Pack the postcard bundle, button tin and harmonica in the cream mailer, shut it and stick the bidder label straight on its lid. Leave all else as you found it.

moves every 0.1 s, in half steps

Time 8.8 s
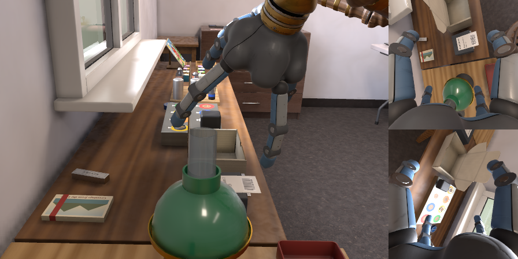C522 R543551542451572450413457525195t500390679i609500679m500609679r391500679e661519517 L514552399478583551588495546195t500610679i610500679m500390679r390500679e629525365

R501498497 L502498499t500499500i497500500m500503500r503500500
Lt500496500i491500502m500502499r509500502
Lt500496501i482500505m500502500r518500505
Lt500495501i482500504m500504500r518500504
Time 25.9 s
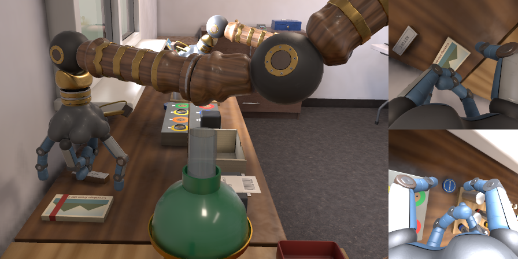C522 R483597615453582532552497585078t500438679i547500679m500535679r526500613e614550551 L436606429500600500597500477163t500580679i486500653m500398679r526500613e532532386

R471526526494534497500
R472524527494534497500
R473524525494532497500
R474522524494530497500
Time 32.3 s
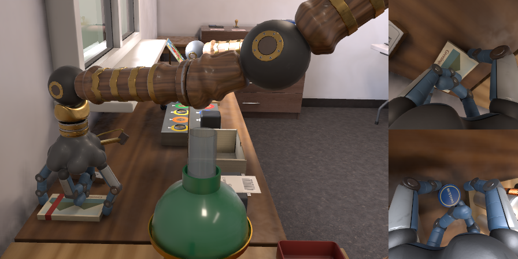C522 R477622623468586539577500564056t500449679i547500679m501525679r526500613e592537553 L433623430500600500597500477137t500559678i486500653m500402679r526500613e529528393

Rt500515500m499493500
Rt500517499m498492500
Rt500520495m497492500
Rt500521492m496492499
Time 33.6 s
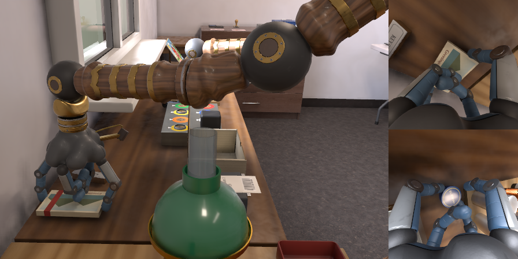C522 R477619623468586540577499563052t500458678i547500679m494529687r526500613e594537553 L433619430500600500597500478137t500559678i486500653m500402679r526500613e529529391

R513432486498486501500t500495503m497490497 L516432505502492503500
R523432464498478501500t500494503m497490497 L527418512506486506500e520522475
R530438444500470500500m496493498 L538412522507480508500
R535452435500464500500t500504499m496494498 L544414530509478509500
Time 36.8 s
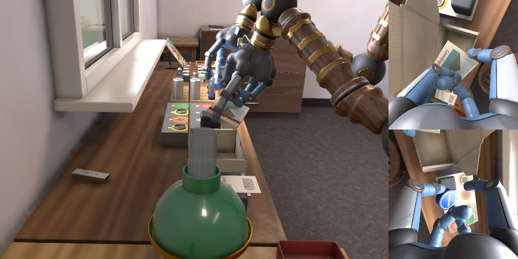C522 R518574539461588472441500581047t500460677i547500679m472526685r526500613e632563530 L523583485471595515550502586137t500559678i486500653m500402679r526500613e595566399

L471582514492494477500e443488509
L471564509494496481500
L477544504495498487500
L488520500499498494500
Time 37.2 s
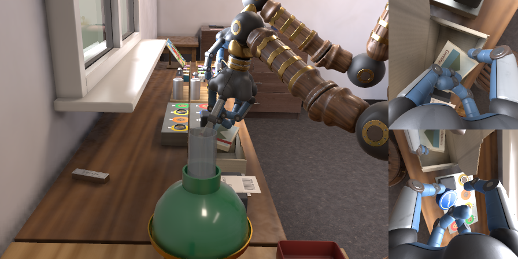C522 R518575539461588472441500581047t500460677i547500679m472526685r526500613e632563530 L517598488485599507547501588137t500559678i486500653m500402679r526500613e584563402

L499504498
hold
hold
hold
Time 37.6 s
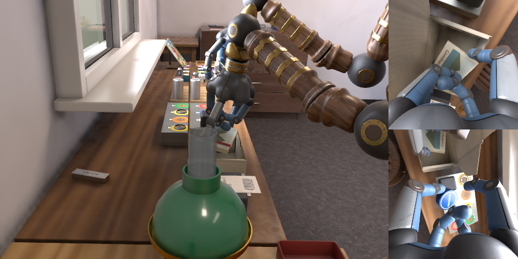C522 R518575539461587472441500581047t500460677i547500679m472526685r526500613e632563530 L517599488485599508547500588137t500559678i486500653m500402679r526500613e584563402

hold
R501498497 L499498498
R500498496
hold
R501498497
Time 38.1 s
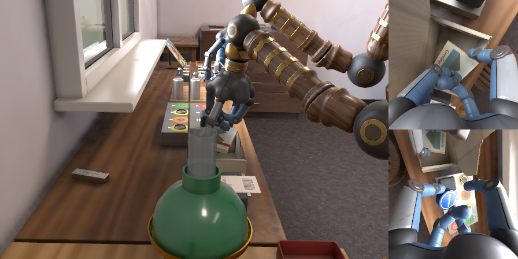C522 R517575539461588472441500581047t500460677i547500679m472526685r526500613e632563530 L517599488485599508547500588137t500559678i486500653m500402679r526500613e584563402

hold
hold
L499520498
L495542498
L494552497
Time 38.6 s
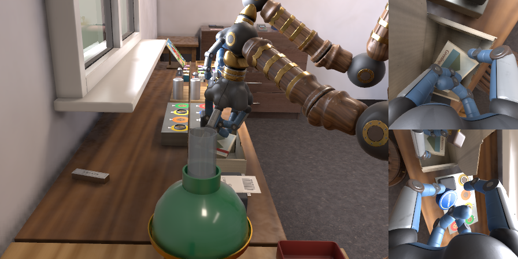C522 R517575539461587472441500581047t500460677i547500679m472526685r526500613e632563530 L516606488486599508547500588137t500559678i486500653m500402679r526500613e585563401

L494550497500500500500
L495548498
L495544498
L495536498
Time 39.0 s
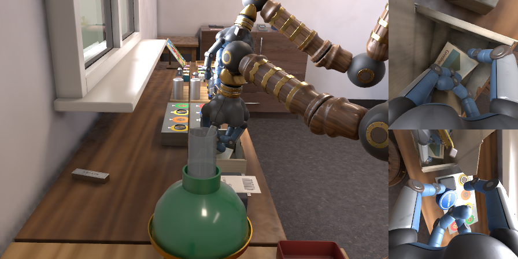C522 R517575539461587472441500581047t500460677i547500679m472526685r526500613e632563530 L514617488486599507547500588137t500559678i486500653m500402679r526500613e586564401

L496528497
L498524497
L499522498
L499512498
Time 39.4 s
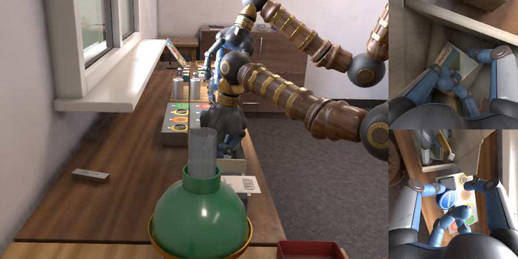C522 R517575539461587472441500581047t500460677i547500679m472526685r526500613e632563530 L513622488486599508547500588137t500559678i486500653m500402679r526500613e587564401

hold
Lt500506502
Lt500509502
Lt500510502
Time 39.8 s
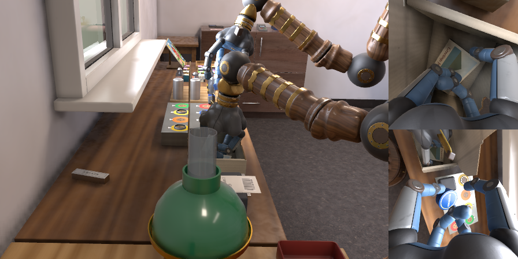C522 R517575539461587472441500581047t500460677i547500679m472526685r526500613e632563530 L513622488486599508547500588140t500566680i486500653m500407680r526500613e587564401

Lt500513501m500495501
Lt500512500m500494500
Lt500508498m500492499
Lt500499497m500490498
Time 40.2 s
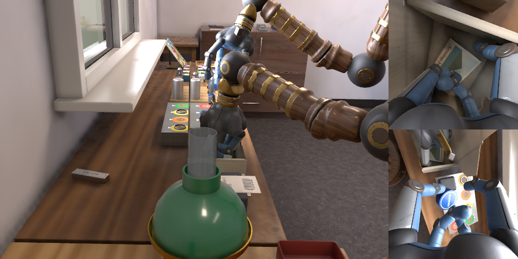C522 R517575539461587472441500581047t500460677i547500679m472526685r526500613e632563530 L513622488485599507547500588156t500577679i486500653m501402680r526500613e587564401

Lt500496498m499490498
Lt500497499m499492498
Lm500498500
Lt500500499m500502501
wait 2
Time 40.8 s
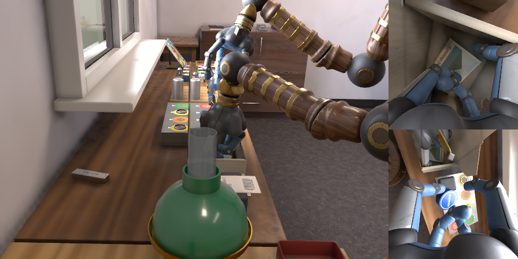C522 R517575539461587472441500581047t500460677i547500679m472526685r526500613e632563530 L513622488486599508547500588159t500574677i486500653m500395679r526500613e587564401

L505476497
L508452498t500500499
L511436499
L511428499
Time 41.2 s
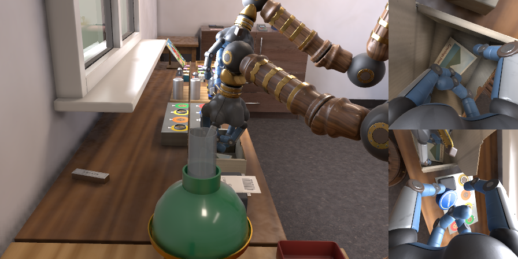C522 R517575539461587472441500581047t500460677i547500679m472526685r526500613e632563530 L515613488485599508547500588159t500574676i486500653m500395679r526500613e587564401

L511418499
L512408498500500500500
L507402492502498508500e480494502
L500400484506494515500
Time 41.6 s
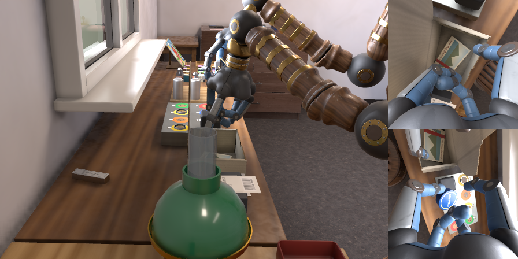C522 R517575539461587471441500581047t500460677i547500679m472526685r526500613e632563530 L517594488482598509546500589159t500574676i486500653m500395679r526500613e585563402

L493400479508492518500
L488402475510492522500
L480404472512492525500
L474406471512490525500
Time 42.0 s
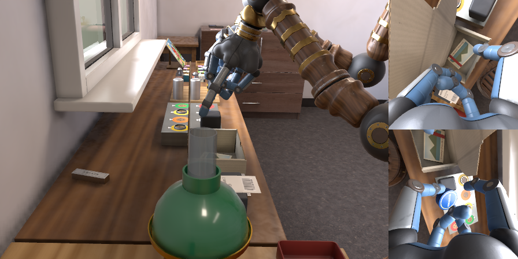C522 R517575539461587471441500581047t500460677i547500679m472526685r526500613e632563530 L513572483466593516541500591159t500574676i486500653m500395679r526500613e587564400

L467410470513490527500
R502500495 L459414468513490527500
R498506471502500503500 L448424465512488525500
R494516444506498506500 L434434464511488524500
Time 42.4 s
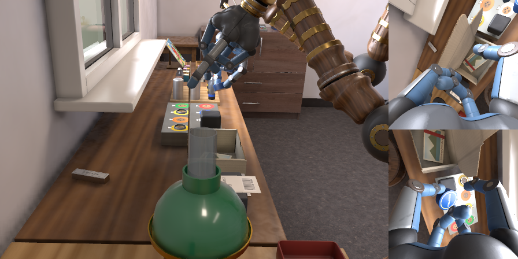C522 R517575537460587472441499581047t500460677i547500679m472526685r526500613e633563528 L503553477447582521534498594159t500574676i486500653m500395679r526500613e587564399

R493524422508498507500 L421456466508490518500
R490526412508500507500 L412478469505490513500e465492490
R489528407507498508500 L406504472e461490488
R492528408508498509500 L407524477501496502500
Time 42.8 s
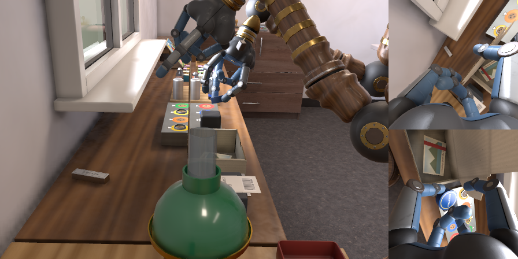C522 R514582518456586476440491579047t500460677i547500679m472526685r526500613e637566514 L484547470439576520528497596159t500574676i486500653m500395679r526500613e579562397

R492526408508498509500 L411540481499496498500
R491526406509498509500 L418552484496498497500
R492528408509498509500 L425562485495500496500
R492530408508498509500 L431570484497500495500
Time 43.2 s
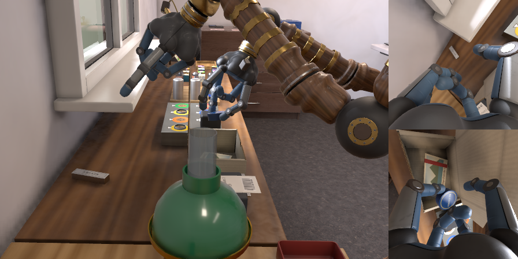C522 R512588498451585481439482577047t500460677i547500679m472526685r526500613e642568499 L465559466441579517526499597159t500574676i486500653m500395679r526500613e572559396

R491528411508498509500 L436574483498500497500
R492524417508498509500e519498460 L443580484498502497500
R495520434505498509500e515498469 L448586485500504496500
R497514454503500505500e507498484 L451588486500504496500
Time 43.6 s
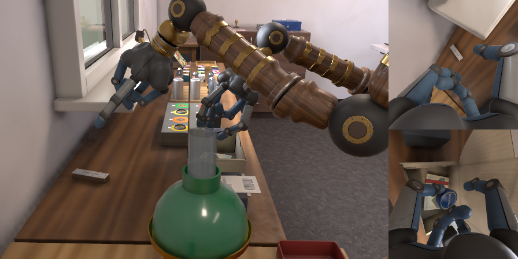C522 R509594480446583485440474575047t500460677i547500679m472526685r526500613e647567490 L451577463444581516526499596159t500574676i486500653m500395679r526500613e569558395

R500506475 L453588490498502497500
R502502495501500502500 L454588496498502497500
L454586503498504497500e465482499
L453576506498504497500e455478502
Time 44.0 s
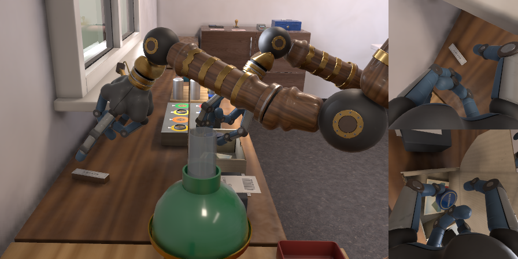C522 R509595477445582486440473575047t500460677i547500679m472526685r526500613e648567488 L439596462447584516528500596159t500574676i486500653m500395679r526500613e563555395

L461560508e459478509
L472540511501500497500
L487518505
R503498501
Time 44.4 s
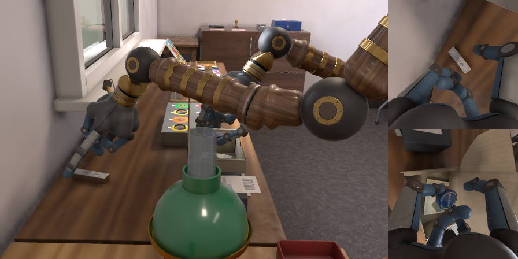C522 R509595477445582486440473575047t500460677i547500679m472526685r526500613e648567488 L432606463449585515529500596159t500574676i486500653m500395679r526500613e557552397

L504498503
hold
hold
hold
hold
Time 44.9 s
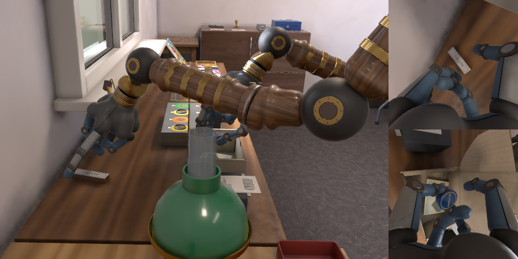C522 R509595477445582486440473575047t500460677i547500679m472526685r526500613e648567488 L432606463449585516529500596159t500574676i486500653m500395679r526500613e557552397

R504498503 L504498503
hold
hold
hold
Lt500485503i509500509m500513502
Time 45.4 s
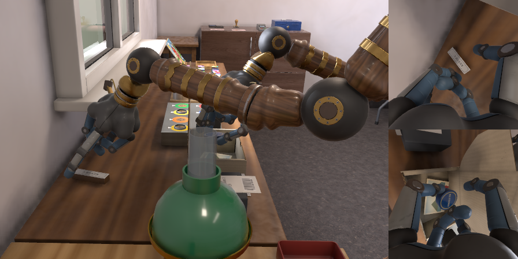C522 R509595477445582486440473575047t500460677i547500679m472526685r526500613e648567488 L433606463449585516529500596158t500573676i486500653m500396679r526500613e557552397

Lt500487504i513500512m500518504
Lt500486503i511500508m500518503
Lt500484501i510500505m500518502
Lt500482499i510500504m500518501
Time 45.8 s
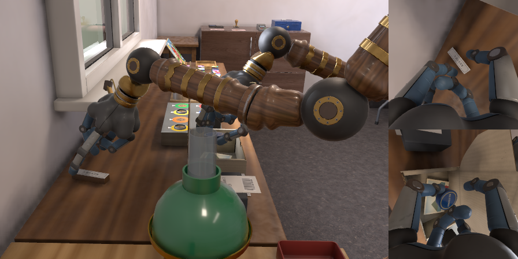C522 R509595477445582486440473575047t500460677i547500679m472526685r526500613e648567488 L433606463449585516529500596113t500552679i500500664m500419683r526500613e557552397

Lt500487499i511500505m500518500
Lt500494500i511500506m500518500
Li512500505m500517499
Li512500505m500515499
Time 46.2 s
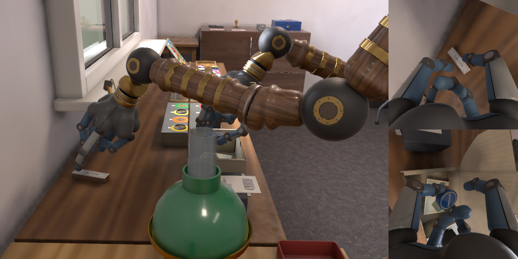C522 R509595477445582486440473575047t500460677i547500679m472526685r526500613e648567488 L433606463449585516529500596082t500542679i514500671m500441683r526500613e557552397

Li511500504m500514499
Li512500504m500513499
Li512500504m500512499
Li508500505m500510497
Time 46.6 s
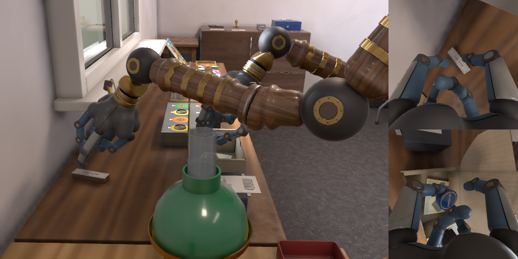C522 R509595477445582486440473575047t500460677i547500679m472526685r526500613e648567488 L433606463449585516529500596067t500542679i528500676m500456681r526500613e557552397

Li512500503m500512498
Li511500501m500511498
Li509500500m500510499
Li511500501
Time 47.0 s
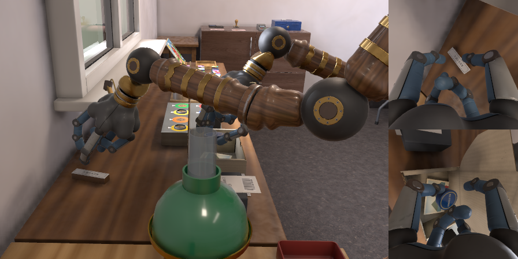C522 R509595477445582486440473575047t500460677i547500679m472526685r526500613e648567488 L433606463449585516529500596054t500542679i539500678m500468679r526500613e557552397

hold
Li506500501m500501500
hold
hold
Li501500500
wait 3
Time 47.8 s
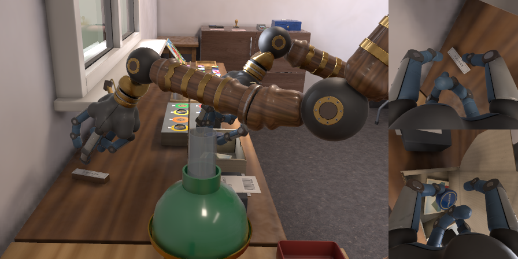C522 R509595477445582486440473575047t500460677i547500679m472526685r526500613e648567488 L433606463449585516529500596053t500542679i547500679m500470679r526500613e557552397

R499524503 L495516503
R495548503 L489536504
R492556502498498501500 L487544505
R495554503 L489544504
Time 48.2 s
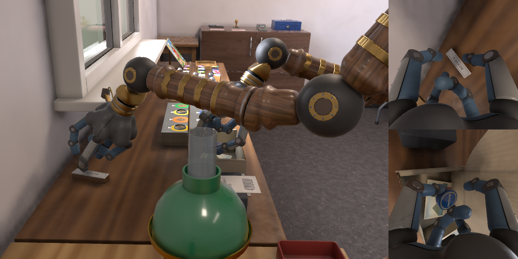C522 R508604478445582485439473575047t500460677i547500679m472526685r526500613e649567487 L430613464449585515529500596053t500542679i547500679m500470679r526500613e555550398

R497544502 L492536502
R498534501 L497528502499502503500
R498528501 L498526501
R497524499 L498522501500500500500
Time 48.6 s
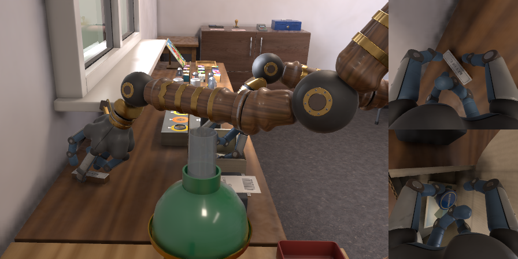C522 R506613478445582484439473575047t500460677i547500679m472526685r526500613e649567487 L428621465449584515529500596053t500542679i547500679m500470679r526500613e553549400

R498514501 L500512500
hold
R503500501
Lt500499499
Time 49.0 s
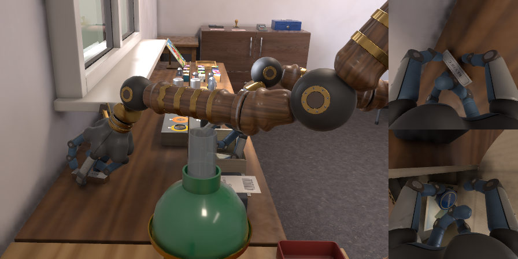C522 R506615478445582485439473575047t500460677i547500679m472526685r526500613e649567488 L428623465449585515529500596052t500542679i547500679m500470679r526500613e553549400

Rt500489500m503507502 Lt500498498
Rt500481501m513507503 Lt500499499
Rt500480501m513507503 Lt500501501
Rt500492501m513508502
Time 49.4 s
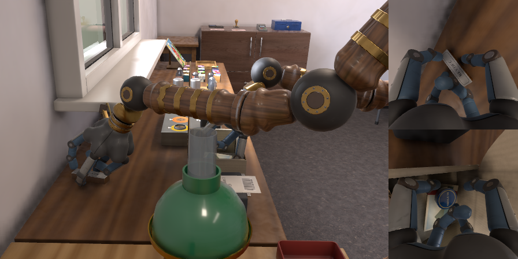C522 R506615478445582485439473575069t500443678i547500679m483531688r526500613e649567488 L428623465449585515529500596051t500541678i547500679m500470679r526500613e553549400

Rt500503501m513508502
Rt500512501m511508501
Rt500513500m507508500
Rt500504500m504508500 Lt500499499
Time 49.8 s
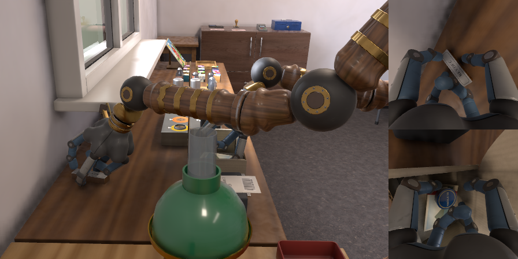C522 R506615478445582484439473575069t500452679i547500679m496540689r526500613e649567488 L428623465449585515529500596052t500542679i547500679m500470679r526500613e553549400

Rt500497500m503508500 Lt500499498
Rt500495500m502508499 Lt500499499
Rm502507499 Lt500501501
Rm503507499
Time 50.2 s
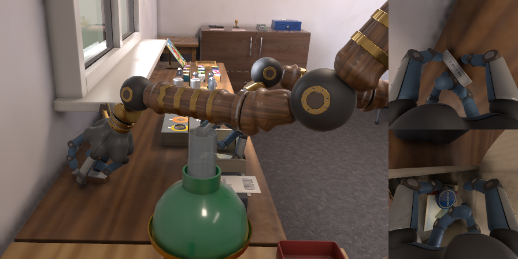C522 R506615478445582484439473575079t500448679i547500679m499547688r526500613e649567488 L428623465449585515529500596051t500541678i547500679m500470679r526500613e553549400

Rm504507499
Rm504507499
Rm503507498 Lt500494500m500507500
Rm502507498 Lt500491503
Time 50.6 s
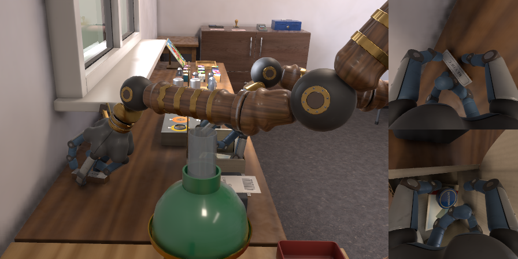C522 R506615478445582484439473575083t500448679i547500679m501551686r526500613e649567488 L428623465449585515529500596050t500541679i547500679m500471679r526500613e553549400

Rt500500499m500507498 Lt500492503m500507500
R502498499500500500500t500501499m498507498 Lt500489501m500507500
Rm497507498 Lt500484497m500507499
Rm497507498 L502502499t500480493m500507499
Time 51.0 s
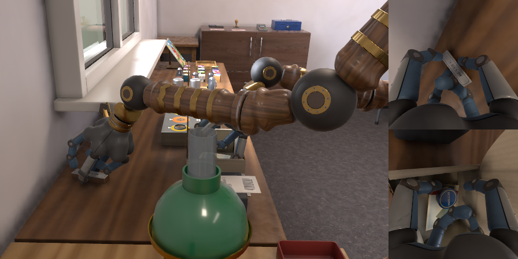C522 R506615478445582484439474575087t500449678i547500679m499556683r526500613e649567488 L428622465449585516529500596027t500527681i547500679m500480679r526500613e553549400

Rt500499501m498503498 Lt500484492m500508499
Rm499501498 Lt500491492m499508499
Rt500499501 Lt500501496m499508499
Lt500508498m498511497
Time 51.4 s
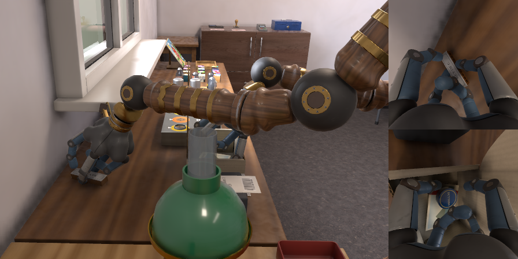C522 R506615478445582484439473575091t500448679i547500679m497559681r526500613e649567488 L428622465449585515529500596023t500522677i547500679m501479682r526500613e553549400

R501500502 Lt500510499
Lt500509500
Lt500504502m498506498
Lt500496503m498505498
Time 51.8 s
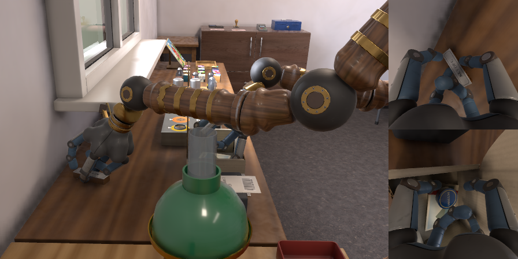C522 R506615478445582484439473575091t500448679i547500679m497559680r526500613e649567488 L428623465449585515529500596026t500534677i547500679m501488680r526500613e553549400

Lt500492503m499508497
Lt500491503m499515491
Lt500491502
Lt500485497
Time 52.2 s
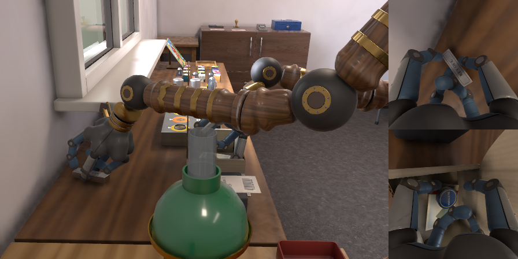C522 R506615478445582484439473575091t500448679i547500679m497559680r526500613e649567488 L428622465449584516529500596022t500531684i547500679m501489680r526500613e553549400

Lt500479492
Lt500480490
Lt500486492
hold
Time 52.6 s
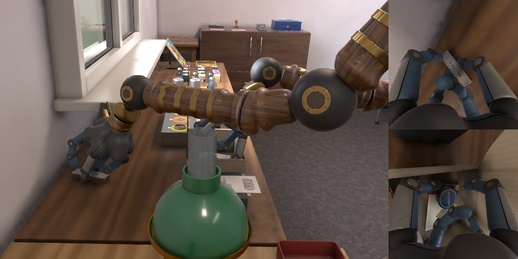C522 R506615478445582484439473575091t500448679i547500679m497559680r526500613e649567488 L428622465449584516529500596022t500527682i547500679m499485681r526500613e553549400

hold
hold
R507474501 L502486499
R512450500 L503466498
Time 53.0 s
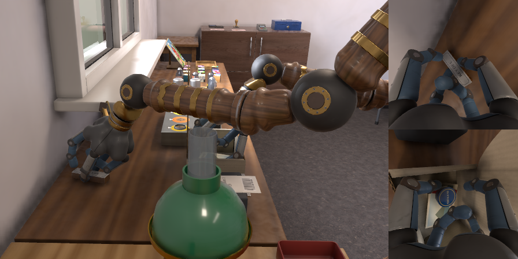C522 R507611478445582484439473575091t500448679i547500679m497559680r526500613e649567488 L428620465449585516529500596022t500527682i547500679m499485681r526500613e553549400

R515436498m500501500 L505442502498502501500
R518430499 L514428504500504500500
R517418502e491502505 L526416510500508500500e507506487
R519414510497500499500e486502512 L539410517500510500500e510510485
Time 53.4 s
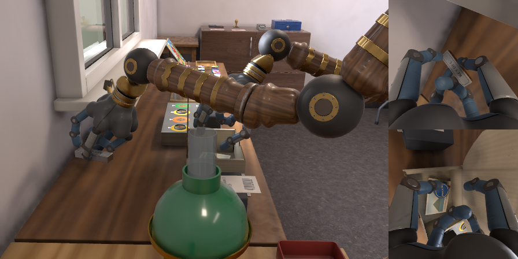C522 R510594478445582484439473575092t500448679i547500679m497559680r526500613e649567486 L432604466449584518534500594022t500527682i547500679m499485681r526500613e555551398

R519432542493504499500 L548410521500512500500
R517458575488506500500 L557414523500514500500
R514486595486506499500 L559416524500514500500
R512504603486506496500 L562418525500512500500
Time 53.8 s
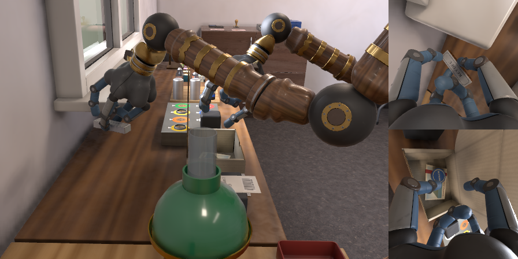C522 R513587495445581479443481580092t500448679i547500679m497559680r526500613e648567488 L445585471451584523543500590022t500527682i547500679m499485681r526500613e560554396

R511504606486506496500 L562420525500512500500
R513498605486506499500 L565422526500512500500
R514494602486506499500 L565422526500512500500e501500502
R514494602486506499500 L567420525500512500500e497498502
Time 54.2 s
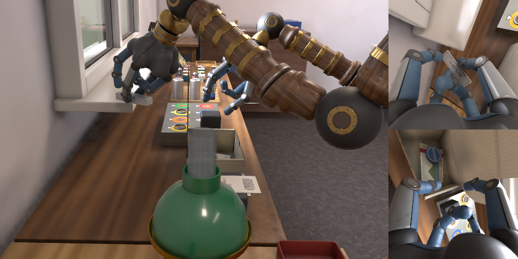C522 R516587518445579473446491584092t500448679i547500679m497559680r526500613e645568496 L459568477452583528551500586022t500527682i547500679m499485681r526500613e563555396

R513498601487506498500 L567422525500512500500e496496505
R513500596487508498500 L570426527500512500500e495496507
R510500579490506499500 L572428526501510502500e494496510
R508498555493504499500 L576430526501510502500
